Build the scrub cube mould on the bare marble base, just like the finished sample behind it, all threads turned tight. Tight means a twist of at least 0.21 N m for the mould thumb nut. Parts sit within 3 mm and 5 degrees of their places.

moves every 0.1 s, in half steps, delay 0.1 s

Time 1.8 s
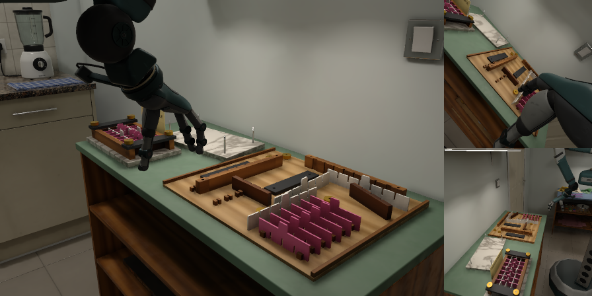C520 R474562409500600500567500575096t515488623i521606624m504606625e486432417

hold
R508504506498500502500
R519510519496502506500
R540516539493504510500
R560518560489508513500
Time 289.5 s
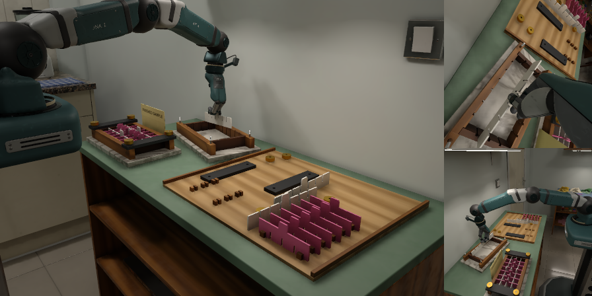C520 R489586578472585545521551417000t535560614i519543617m505540610e446503506

R500510494
R502510496
R502510496
R500510496
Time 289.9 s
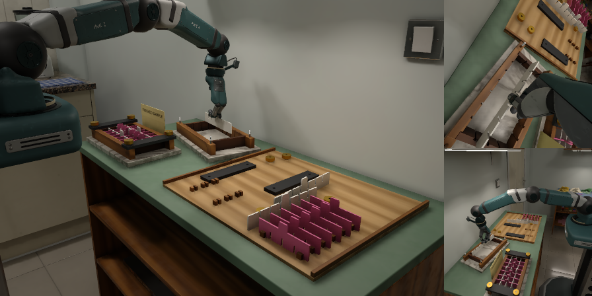C520 R489588577472585545521551417000t535560614i519543617m505540610e446503506

R500510496
hold
R500502500498500500500
hold
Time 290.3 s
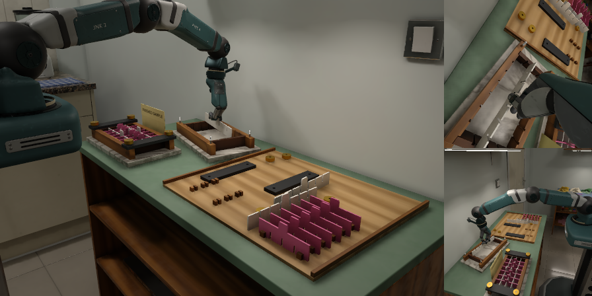C520 R489590577472585545521551417000t535561614i519543617m505540610e446504506

hold
R500494502
R504488502
R510490505500500500500
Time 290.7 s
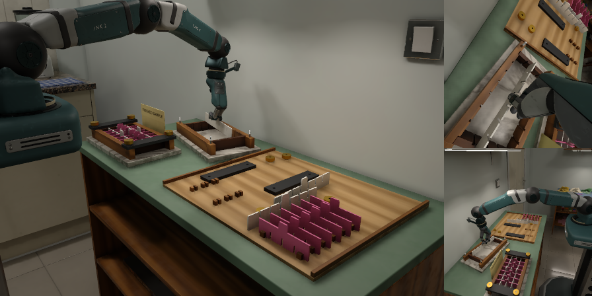C520 R490589577472585545521551417000t535561614i519543617m505540610e446504506

R516496505
R512500505
hold
hold
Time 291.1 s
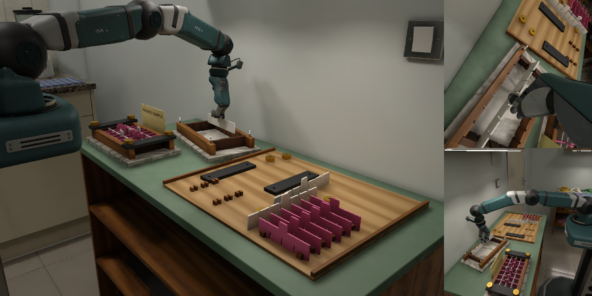C520 R492588578472585545521551417000t535561613i519543617m505540610e447508506

hold
hold
R500498500500498500500
hold
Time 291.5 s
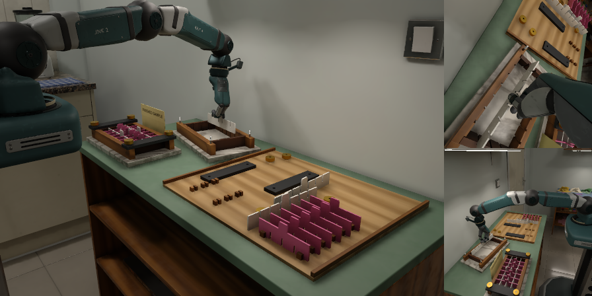C520 R492588578471585545521551417000t535561613i519543617m505540610e447508506

R500502500500498500500
R500506500
R500508500
R500506502
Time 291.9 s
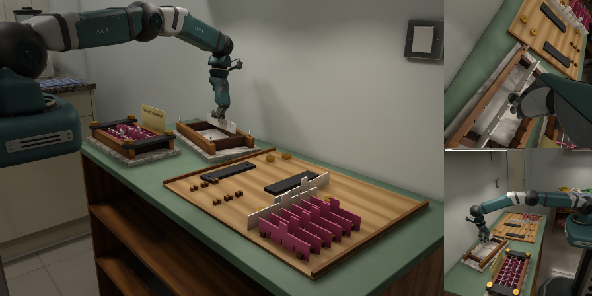C520 R492589578471585545522551417000t535561613i519543617m505540610e447509506

R500506502
R500506500
R500506500
R500506500
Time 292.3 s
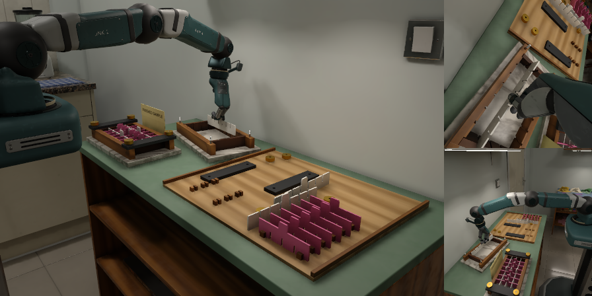C520 R492590578471585545522551417000t535561613i519543617m505540610e447510506

R500508500
R500512500
R500512498
R500510498
